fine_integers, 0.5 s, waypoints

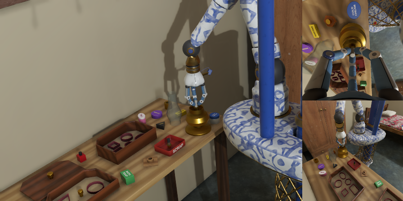R 359 142 141, 0 1 -100, -87 49 0, 10, tips 0 -14 146, 11 6 147, -11 6 147. Base. Camera -974 1149 978, 78 -46 -43, -55 -82 -13
35938,14197,14104,-15769,27086,60,1015,0,-1354,14620,1138,648,14666,-1125,565,14682,0,0,0

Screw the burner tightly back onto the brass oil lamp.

37085,14055,17942,-15770,27085,62,4193,0,-3171,14644,2668,1552,14683,-2705,1579,14698,1,-4,1
